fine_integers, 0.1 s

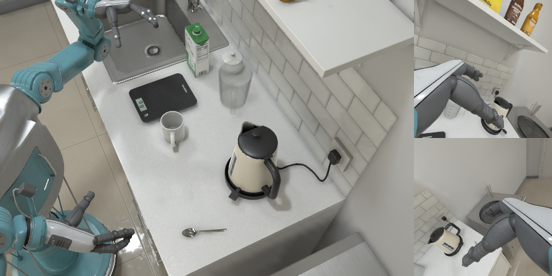R 514 -99 1348, 23 83 -50, 91 -37 -20, 96, tips 15 -12 123, 21 106 124, 4 106 125. L 343 416 1349, 76 -54 -35, -63 -75 -20, 96, tips 15 12 123, 21 -106 124, 4 -106 125. Camera 825 -370 2197, -18 52 -84, 94 33 0
51385,-9859,134758,-19346,-11424,-9318,9600,1500,-1199,12308,2122,10562,12426,403,10632,12533,34270,41628,134867,22067,-9797,16340,9600,1513,1192,12311,2122,-10561,12426,410,-10614,12531

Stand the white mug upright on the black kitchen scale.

51607,-9891,135857,-19369,-11402,-9313,9600,1500,-1198,12309,2123,10560,12426,403,10630,12534,34492,41599,136064,22087,-9785,16315,9600,1513,1192,12311,2122,-10561,12426,410,-10614,12531
